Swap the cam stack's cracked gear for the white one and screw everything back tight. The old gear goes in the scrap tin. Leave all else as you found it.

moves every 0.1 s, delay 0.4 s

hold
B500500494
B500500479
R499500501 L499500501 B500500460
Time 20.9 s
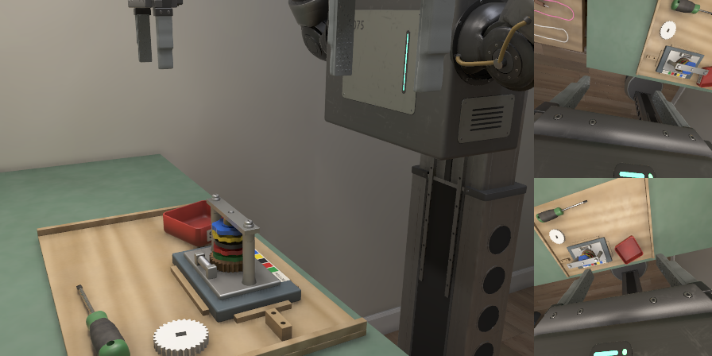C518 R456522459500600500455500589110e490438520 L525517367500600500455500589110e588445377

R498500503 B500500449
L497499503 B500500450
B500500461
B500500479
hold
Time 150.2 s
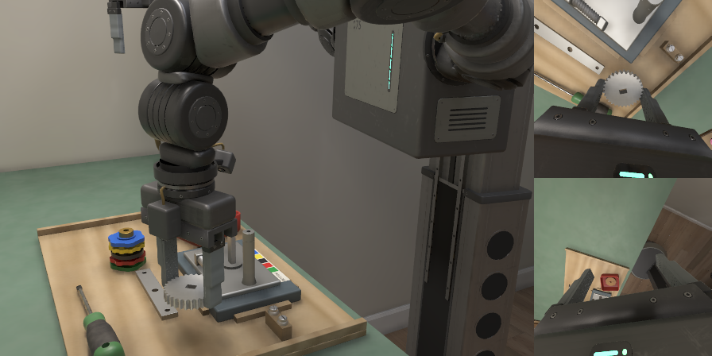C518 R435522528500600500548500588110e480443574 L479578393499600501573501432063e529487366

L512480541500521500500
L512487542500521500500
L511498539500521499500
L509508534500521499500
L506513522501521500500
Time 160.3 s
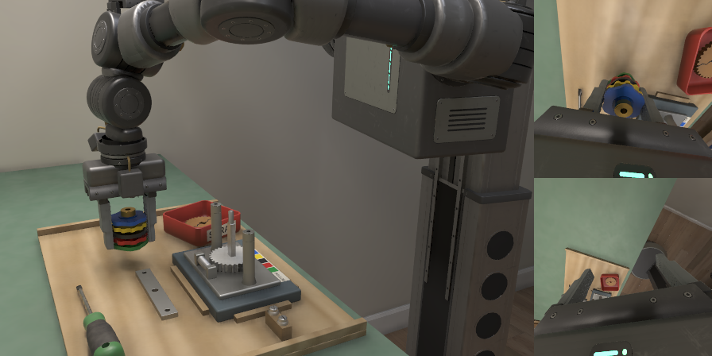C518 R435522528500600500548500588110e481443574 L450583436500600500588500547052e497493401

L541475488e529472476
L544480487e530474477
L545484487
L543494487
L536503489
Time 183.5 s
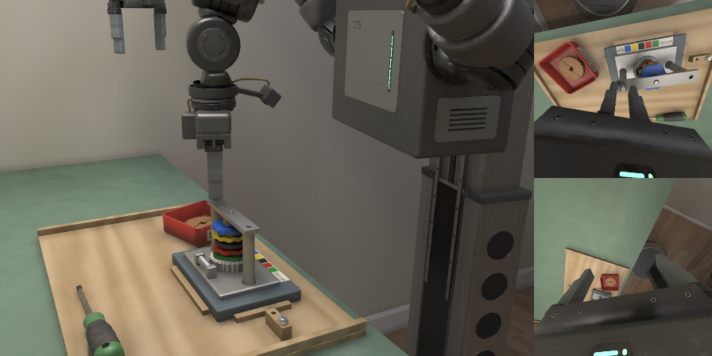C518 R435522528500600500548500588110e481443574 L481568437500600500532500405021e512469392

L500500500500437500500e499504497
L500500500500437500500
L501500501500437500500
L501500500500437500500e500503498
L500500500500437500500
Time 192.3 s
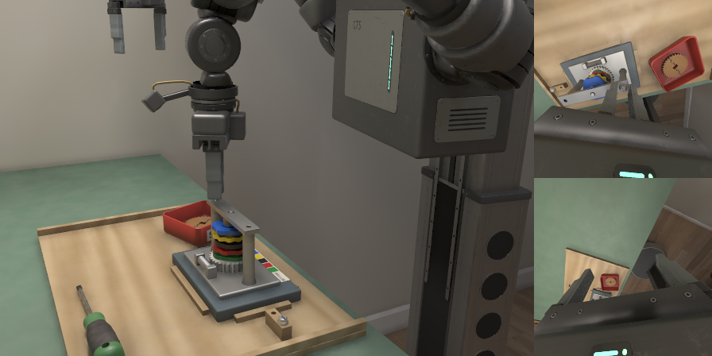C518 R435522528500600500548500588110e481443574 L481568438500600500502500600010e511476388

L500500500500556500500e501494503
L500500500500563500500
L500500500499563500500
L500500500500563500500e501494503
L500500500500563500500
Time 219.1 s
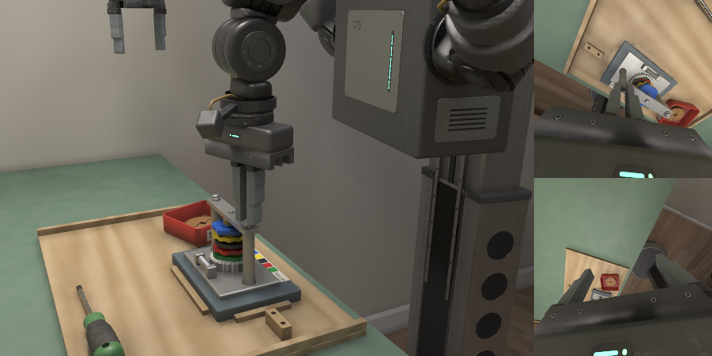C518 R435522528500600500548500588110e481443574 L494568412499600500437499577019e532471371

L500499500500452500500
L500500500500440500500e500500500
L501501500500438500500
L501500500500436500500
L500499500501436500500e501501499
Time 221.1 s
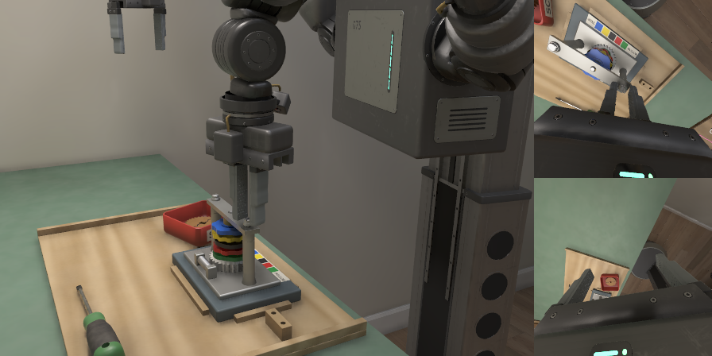C518 R435522528500600500548500588110e481443574 L494568412500600500588500452021e532474369

L501500501500436499500e499501500
L500500500500437500500
L500500500500437500500e500500500
L500500500501438500500
L500500500500441500500
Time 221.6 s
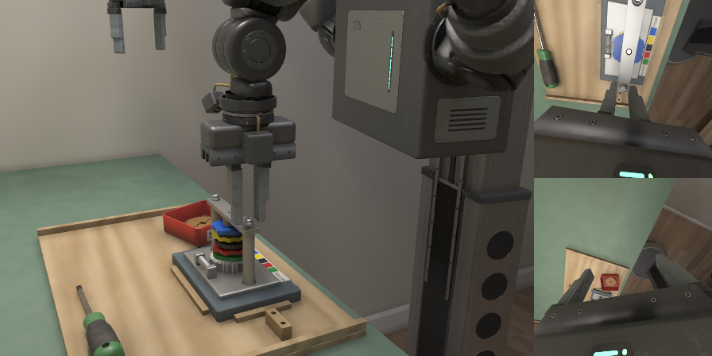C518 R435522528500600500548500588110e481443574 L494568412500600500581500558021e532476369

L500500500500462500500
L501500500500484500500
hold
hold
hold
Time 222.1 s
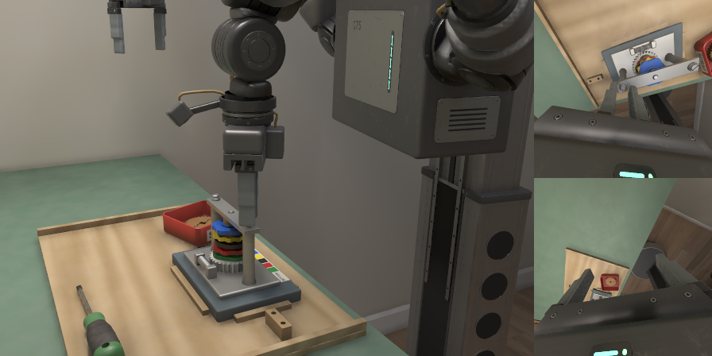C518 R435522528500600500548500588110e481443574 L494568412500600500489500599021e532477368

L500500500500500500479
hold
hold
hold
L500500500500513500500e500496502
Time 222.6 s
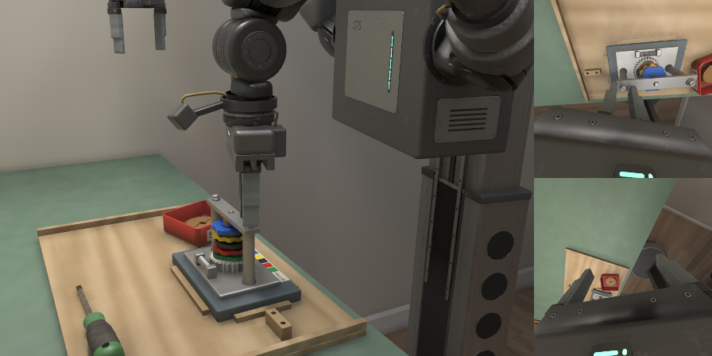C518 R435522528500600500548500588110e481443574 L495568412500600500482500598017e532477368

L500500500500535500500
L500500500500552500500
L500500500500557500500e500498501
L500500500500558500500
L500500500500559501500
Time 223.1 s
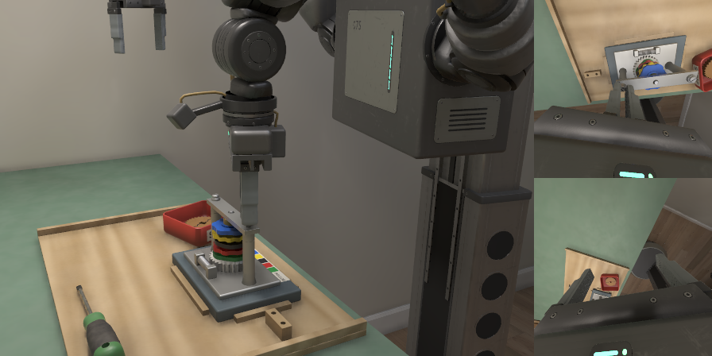C518 R435522528500600500548500588110e481443574 L495568412500600500504500600010e532476368

L500500500500559501500e500498502
L500500500499559500500
L500500500499559500500
L500500500500559500500e500498501
L500500501500559500500
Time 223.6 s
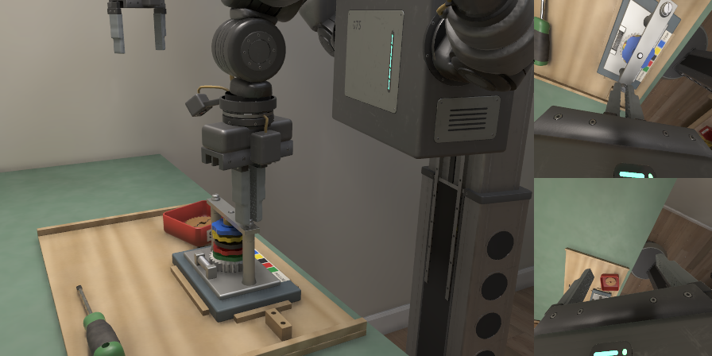C518 R435522528500600500548500588110e481443574 L494568412500600501588500548010e532475368

L501500500500558501500
L501500500500559501500e502499500
L501500500500559500500
L501500500500559500500
L501500500500558500500e500498501
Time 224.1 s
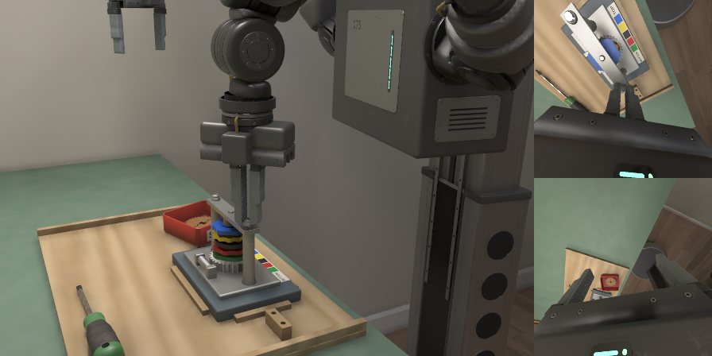C518 R435522528500600500548500588110e480443574 L494568412500600500586500449010e532474369

L501500500499559500500
L501500500499559500500
L501500500500559500500e500498502
L501500500500559500500
L501500500500559500500
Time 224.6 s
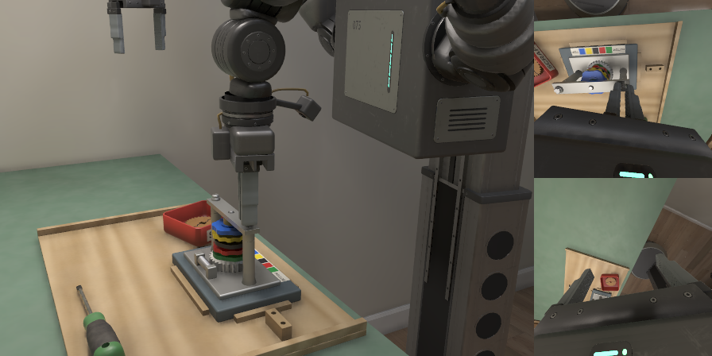C518 R435522528500600500548500588110e481443574 L494568412499600500499500400010e532473370

L501500500500558500500
L501500499500558500500e500497502
L501500499499558500500
L501500499499559500500
L501500499499559500500
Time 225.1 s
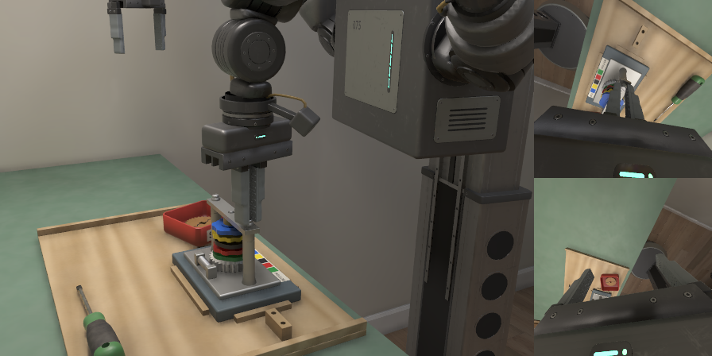C518 R435522528500600500548500588110e481443574 L494568412499600500413500451010e532473370

L500500499500559500500e501497502
L500500499500559500500
L500500499500546500510
L500500499500524500500
hold
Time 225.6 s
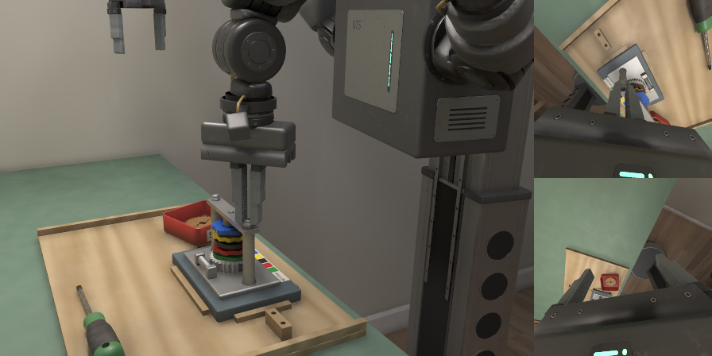C518 R435522528500600500548500588110e481443574 L494568412500600500414499550010e532472370

hold
L500499501499486500500
L500499501500463500500e499498502
L500500501500445500500
L500500500500438500500
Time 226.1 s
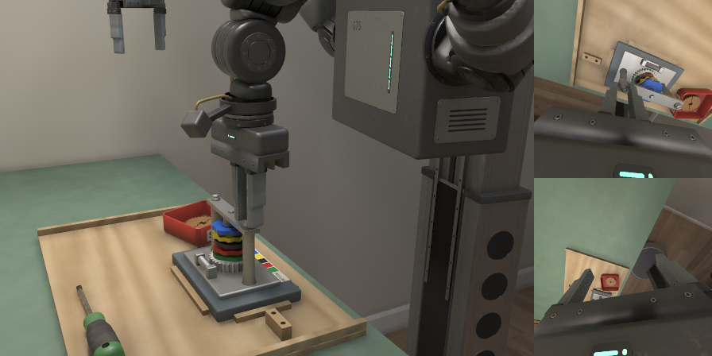C518 R435522528500600500548500588110e481443574 L495568412500600501442499581020e533472370

L500500500500436500500
L500500500500436500500e500501499
L501500500500437500500
L500500500500437500500
L500500500500437500500e501501498
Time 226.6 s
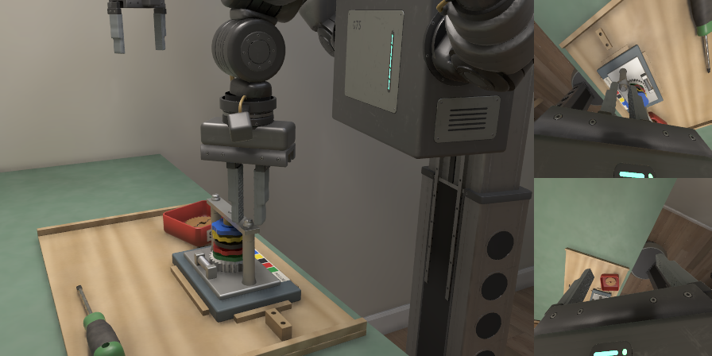C518 R435522528500600500548500588110e481443574 L494568412500600500400500505020e532473370

L500500500500437500500
L500499500500437500500e501499500
L500500500500436500500
L500500500500437500500
L500500500500437500500e500501499
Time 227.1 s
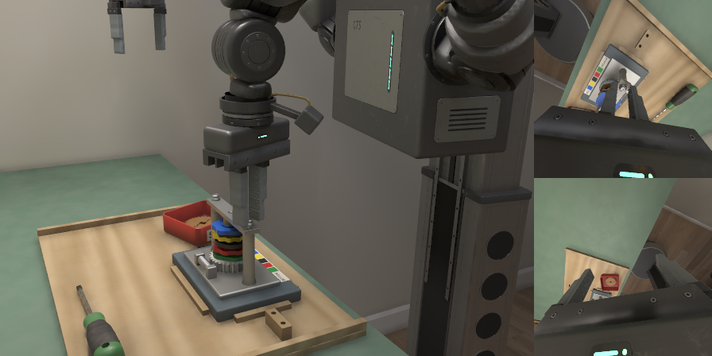C518 R435522528500600500548500588110e481443574 L494568412500600500451500413020e532473370

L500500500500437500500
L500500500500437500500e500500499
L501500500500437500500
L501500500500437500500
L500500500500437500500e500501500
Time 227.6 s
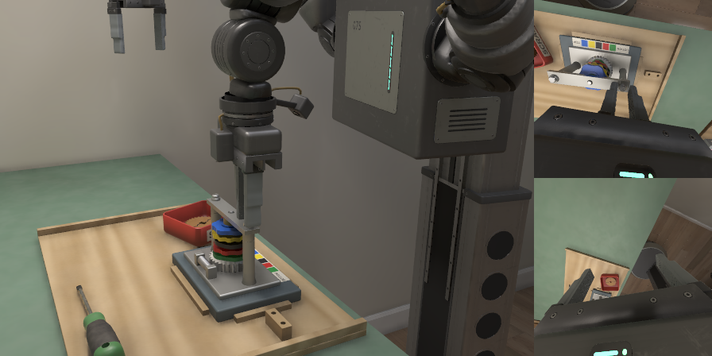C518 R435522528500600500548500588110e481443574 L494568412500600500558500419020e532474369

L500500500500437500500
L500499501500437500500e500499500
L500500501501437500500
L500500500501437500500
L500500500500437500500e499501500
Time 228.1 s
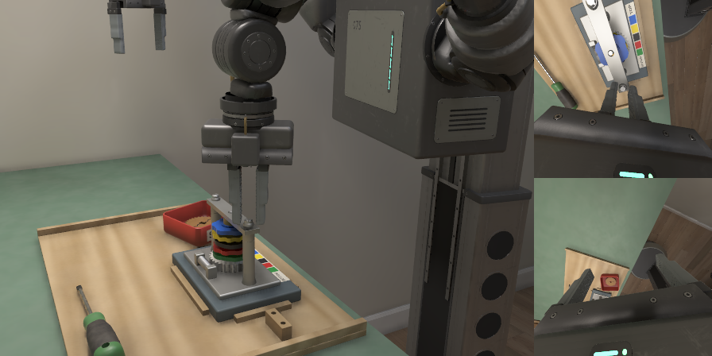C518 R435522528500600500548500588110e481443574 L494568412500600500599500517020e532475369

L500500500500437500500
L500500500500437500500e500499500
L500500500501450500500
L500499500500474500500
hold
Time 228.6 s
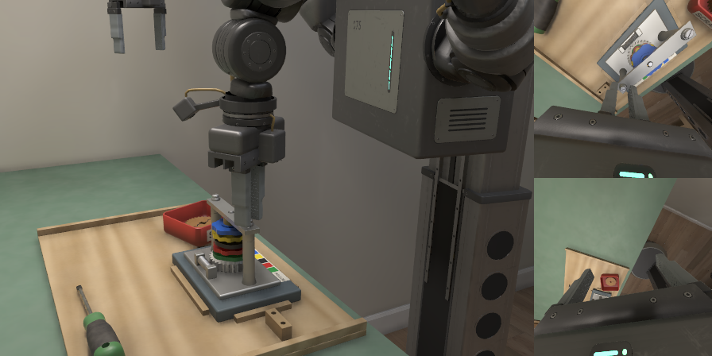C518 R435522528500600500548500588110e481443574 L494568412499600500528500596020e532476369

hold
hold
L500500500500500500480
hold
hold
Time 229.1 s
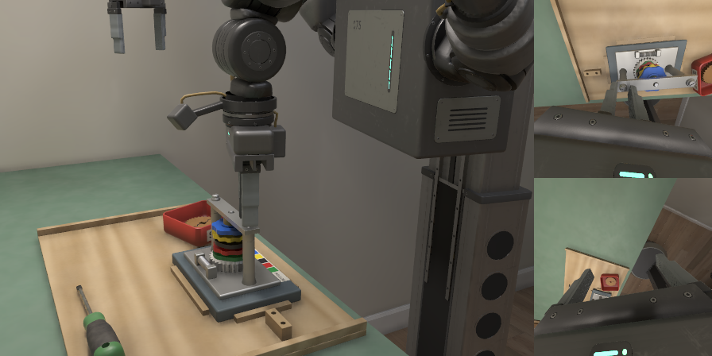C518 R435522528500600500548500588110e481443574 L494568412499600500483500599020e532476368

hold
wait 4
L501500500500513500500
L501500500500535500500
L501500500500551500500e500498502
L501500500500557500500
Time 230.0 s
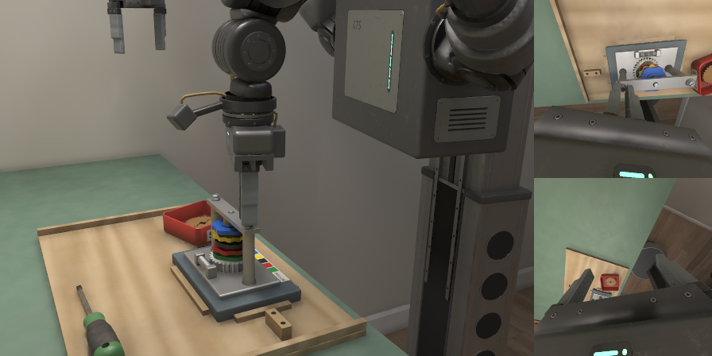C518 R435522528500600500548500588110e481443574 L494568412499600500483500599010e532476368

L501500500500558500500
L501500500500559500500e499498502
L501500500499559500500
L500500500499558500500
L500500500499558500500e500498501
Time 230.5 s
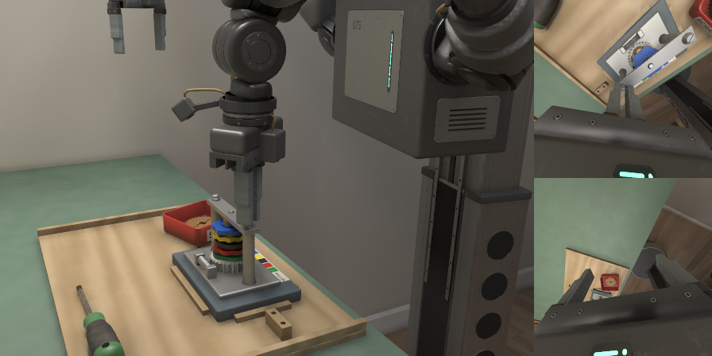C518 R435522528500600500548500588110e481443574 L494568412499600501561500579010e532476368

L500500500500559500500
L500500500500559500500
L500500500500559500500e501497500
L500500500500558500500
L500500500500559501500
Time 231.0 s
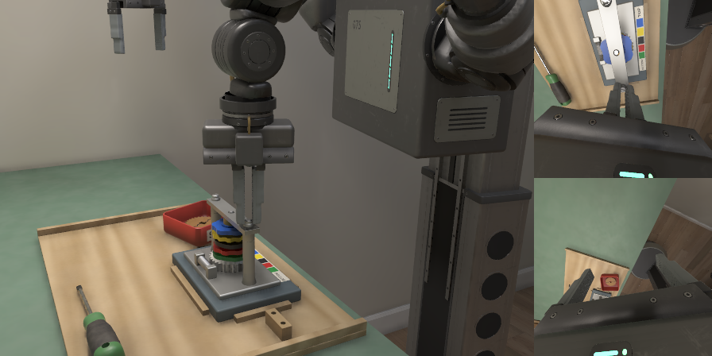C518 R435522528500600500548500588110e481443574 L494568412500600500599500487010e532475369

L500500500500559501500e501498501
L500500500500559500500
L500500500500559500500
L500500500500558500500e500498501
L500500500500559501500
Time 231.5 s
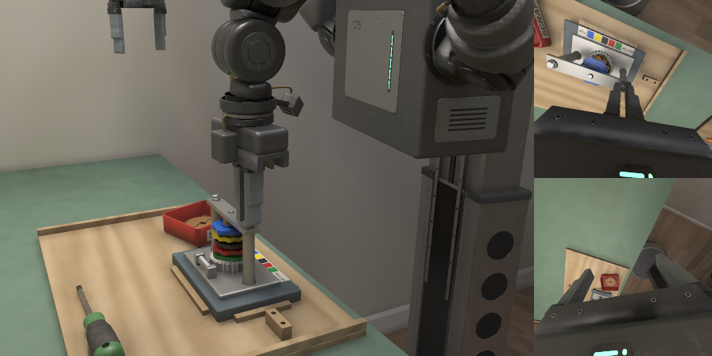C518 R435522528500600500548500588110e481443574 L494568412500600500539501408010e532474369

L500500500500558501500
L500500500500559500500e500498501
L500500500499559500500
L500500500499558500500
L500500500500558500500e501498500
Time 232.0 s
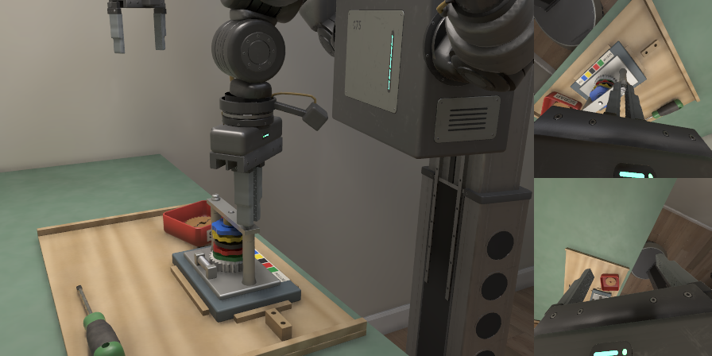C518 R435522528500600500548500588110e481443574 L494568412500600500440500420010e532474369

L500500500500558500500
L500500500500559500500
L500500500500558500500e501497501
L500500500500558500500
L501500500500546500510
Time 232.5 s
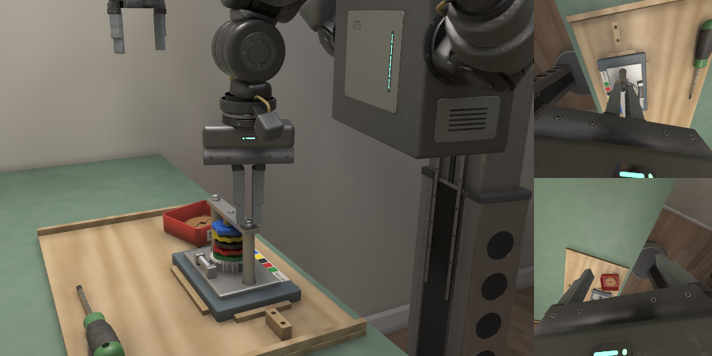C518 R435522528500600500548500588110e481443574 L494568412500600500401500511010e532473370

L501500500500525500500
hold
hold
L500499500500486500500
L499500500500463500500e500499500
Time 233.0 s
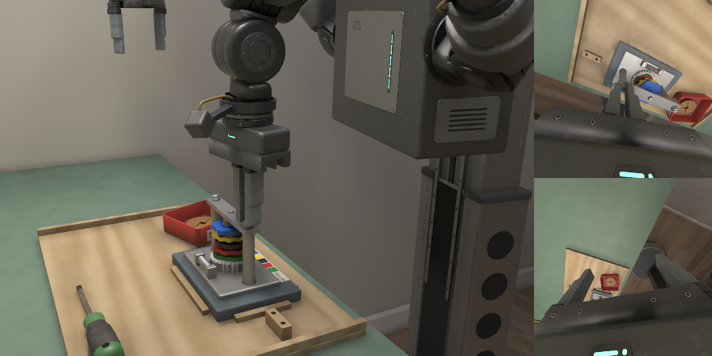C518 R435522528500600500548500588110e481443574 L494568412500600500441500581018e532472370

L499500500500445500500
L500500500500438500500
L501500501500436500500e500501499
L501500500500436500500
L500500500500437500500
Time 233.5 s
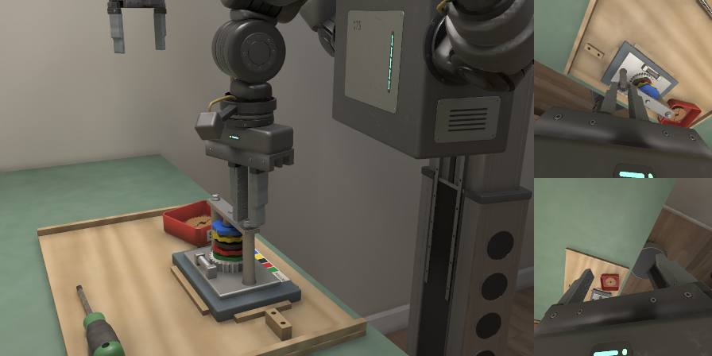C518 R435522528500600500548500588110e481443574 L494568412500600500413500549020e532472370

L500500500500437500500e500501499
L500500500500437500500
L500499500500437500500e501500499
L500500500501436500500
L500500500500436500500e501500498
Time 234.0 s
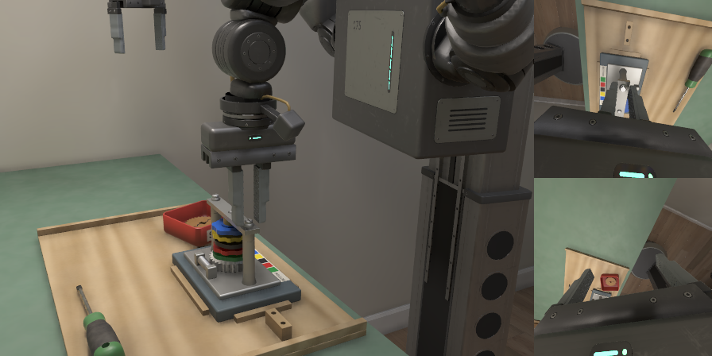C518 R435522528500600500548500588110e481443574 L495568412500600500418500442020e532473370

L500500500500437500500
L500500500500437500500
L500500501500437500500e500501499
L500500500500437500500
L500500500500437500500e500499500
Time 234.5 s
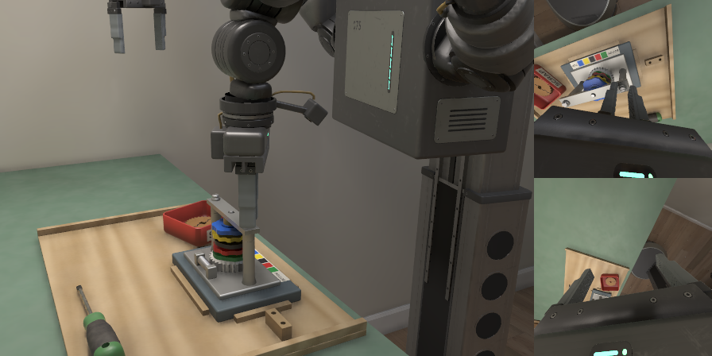C518 R435522528500600500548500588110e481443574 L494568412500600500516500401020e532474370

L501500500500437500500
L501499500500437500500
L500500500501437500500e501501499
L500500500501437500500
L500500500500437499500
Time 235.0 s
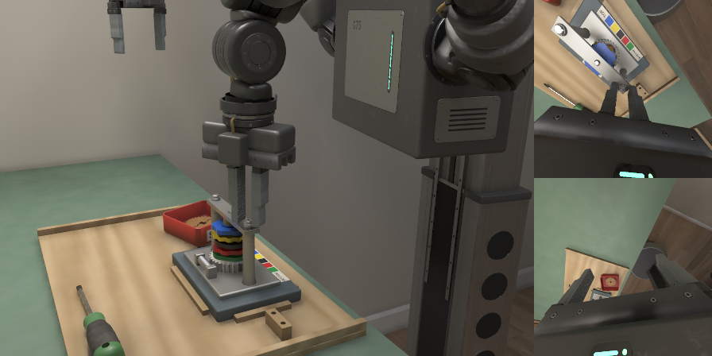C518 R435522528500600500548500588110e481443574 L494568412499600500596501472020e532475369

L500500500500437499500
L500500501500437500500e500500499
L500500500500436500500
L500499500500437500500
L500500500501450500500e501500500
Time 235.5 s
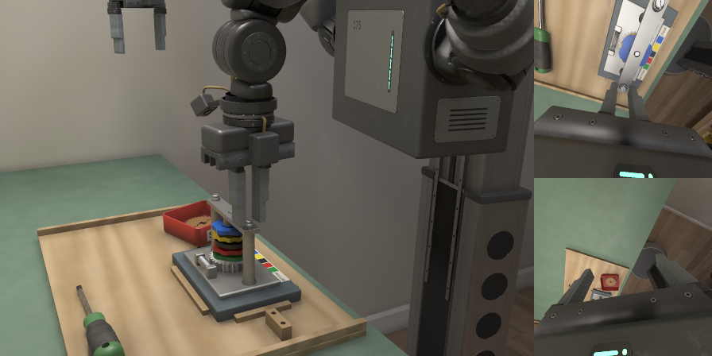C518 R435522528500600500548500588110e481443574 L494568412500600500567500574020e532476369

L500500500500474500500
hold
hold
hold
L501500500501500500480
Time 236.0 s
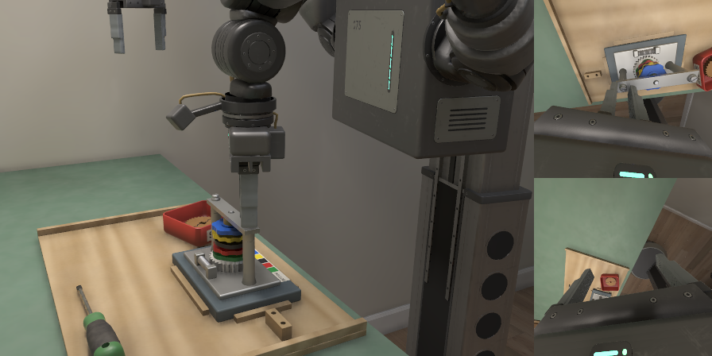C518 R435522528500600500548500588110e481443574 L494568412500600500484500599020e532476369

hold
L500500500500500500500
hold
hold
hold
L500500500500514500500
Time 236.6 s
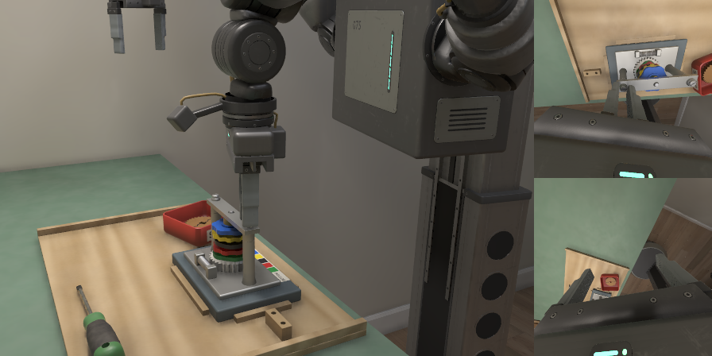C518 R435522528500600500548500588110e481443574 L495568412500600501483499599010e532476368

L500500500500537500500
L500500500500556501500
L500500500500562501500e500498502
L500500500500563500500
L500500500499563500500
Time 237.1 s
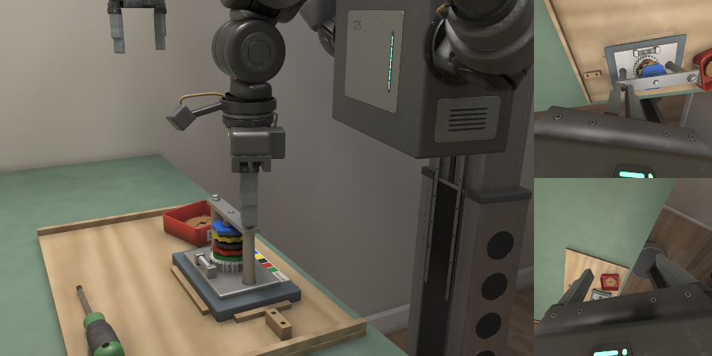C518 R435522528500600500548500588110e481443574 L495568412500600500506500600009e532476368

L500500500499563500500e499498502
L500500500500564501500
L500500500500564501500e501497501
L500500500500563500500
L500500500499563500500
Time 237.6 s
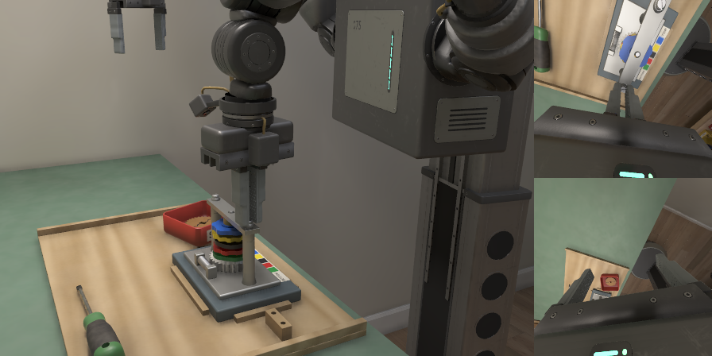C518 R435522528500600500548500588110e481443574 L494568412500600500592500539009e532475369

L501500500500563500500e500498501
L501500500500563500500
L501500500500563500500
L501500500500563500500e501498501
L501500500500564500500
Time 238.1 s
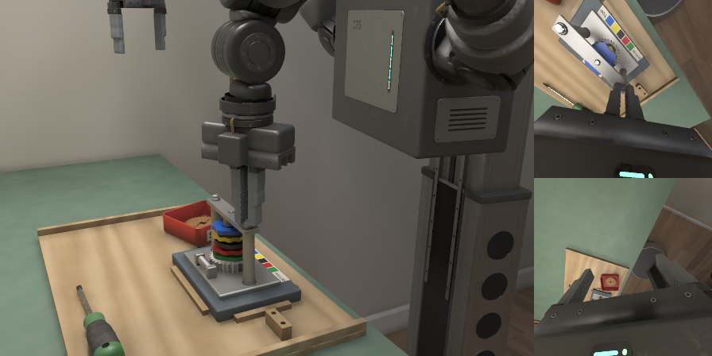C518 R435522528500600500548500588110e480443574 L494568412500600500575500434009e532475369

L501500500500564501500
L501500500500563501500e501497501
L501500500500563500500
L501500500499563500500
L501500500499563500500e499498502
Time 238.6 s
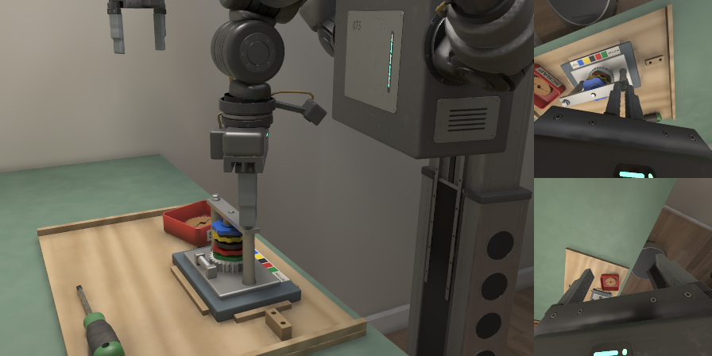C518 R435522528500600500548500588110e481443574 L494568412500600500473500404009e532474369

L501500500500563500500
L501500499500563500500
L501500499500563500500e500497502
L500500499499564500500
L500500499499563500500
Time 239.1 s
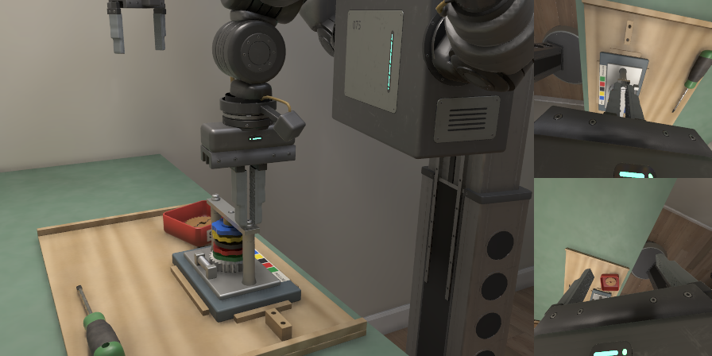C518 R435522528500600500548500588110e481443574 L494568412499600500402499482009e532473370

L500500499500550500511
L500500500500526500500
hold
hold
L500500500500500500500
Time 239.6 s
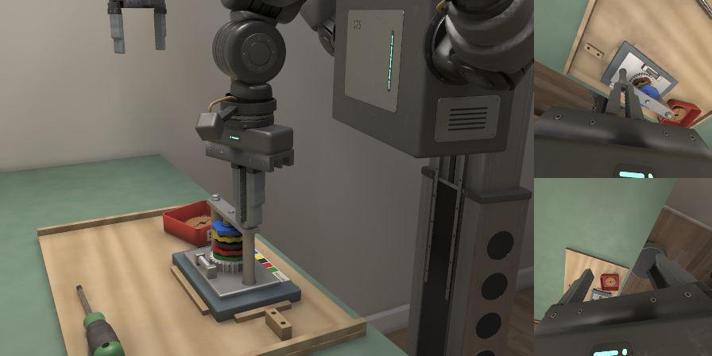C518 R435522528500600500548500588110e480443574 L494568412500600501436499577009e532472370

hold
L500500500500487500500
L500500500500464500500e500498501
L500499500500446500500
L500499500500439500500
L500500500500438500500e500501499
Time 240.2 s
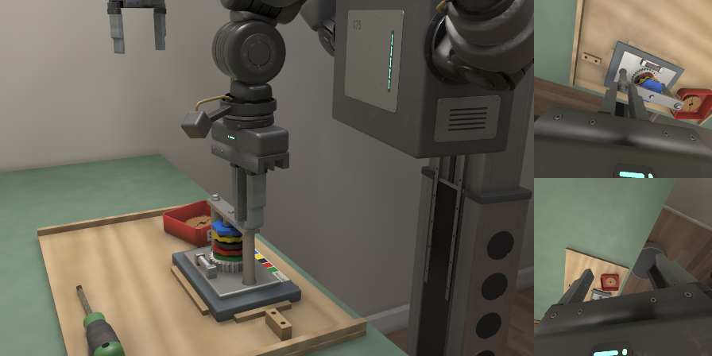C518 R435522528500600500548500588110e480443574 L494568412500600500437500578020e532473370

L500500500500439500500
L500500500500439500500
L501500500501439500500e501502499
L501500500500438500500
L500499500500439500500
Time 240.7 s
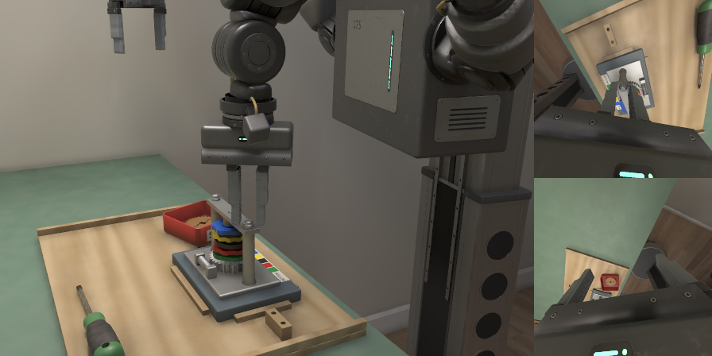C518 R435522528500600500548500588110e480443574 L494568412500600500401500486020e532473370

L500500500500439500500e500501500
L500500500500439500500
L500500500500438500500
L500500501500438500500e500501499
L500500500500451500500
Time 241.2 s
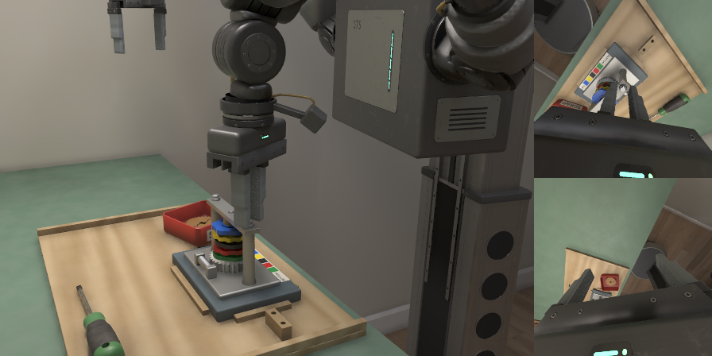C518 R435522528500600500548500588110e480443574 L494568412500600500466500406020e532474370

L500500500500475500500
hold
hold
hold
L500500500500500500480
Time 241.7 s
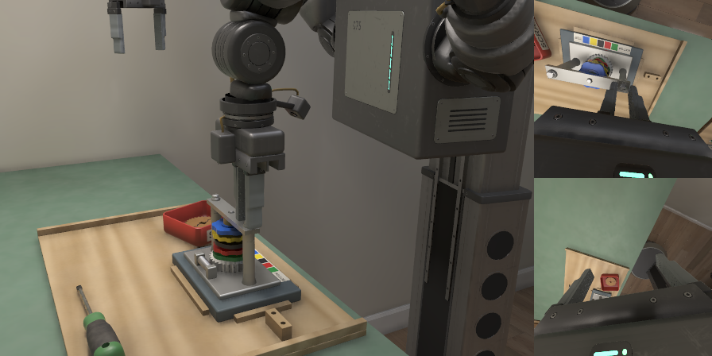C518 R435522528500600500548500588110e481443574 L494568412500600500551500414020e532474369

hold
hold
L501499500
hold
hold
L501499500500513500500
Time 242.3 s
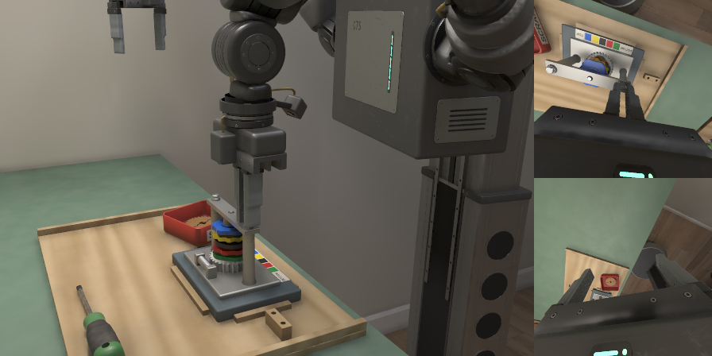C518 R435522528500600500548500588110e481443574 L494568412500600500551500414010e532474369

L501499500500536500500
L501499500500554500500e500497501
L501499500500561500500
L501499500500562500500
L501499500500562500500e501497502
L501499500500561500500
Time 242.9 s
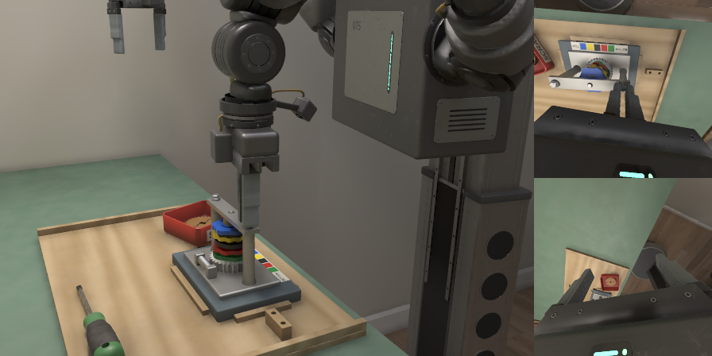C518 R435522528500600500548500588110e481443574 L494568412500600500511500401010e532474369

L501499500500561500500
L501499500499561501500e500497501
L500499500500561501500
L500499500500562500500
L500499500499562500500e500497502
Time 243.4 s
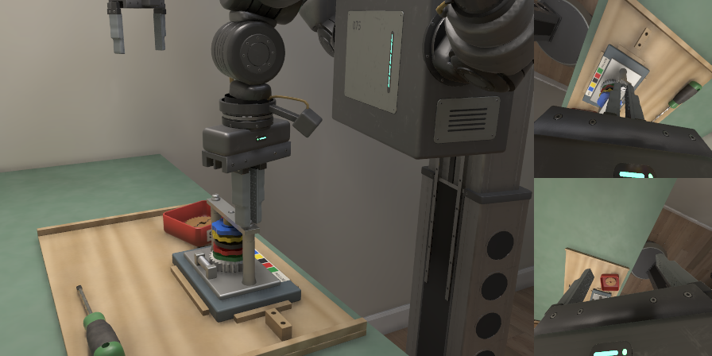C518 R435522528500600500548500588110e481443574 L494568412500600501417500445010e532474370

L500500500499561500500
L500500500500561500500e501496502
L501500500500549500510
L501500500500526500500
hold
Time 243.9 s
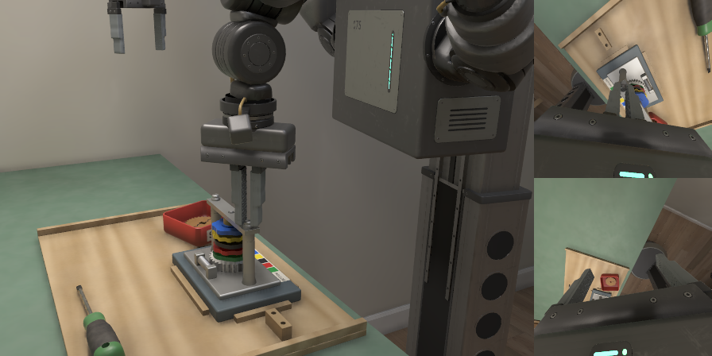C518 R435522528500600500548500588110e481443574 L494568412499600500412500548010e532473370

hold
L500498500
L500494500
L500492500500492500500
L500493500500478500500
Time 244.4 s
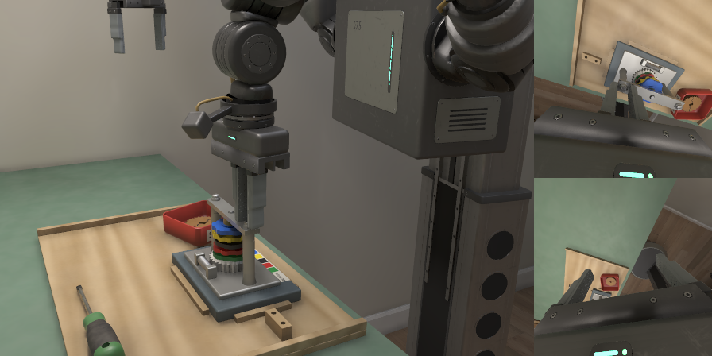C518 R435522528500600500548500588110e481443574 L495568412500600500442500581020e532472371

L500494500500467500500
L500494500500463500500
L500494500500463500500e502495501
L500494500500465500500e502494502
L500495500500473500500
